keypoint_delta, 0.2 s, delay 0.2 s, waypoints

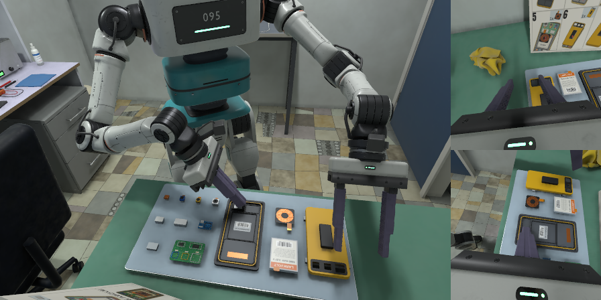R 5 541 473, 55 83 -10, -19 0 -98, 0. L 229 496 308, -12 77 -62, -98 0 18, 70. Base. Camera 585, -3 62 78, 100 6 0

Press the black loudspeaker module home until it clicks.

R499511501501500505500500496 L501500500498499501498500499 B500500500
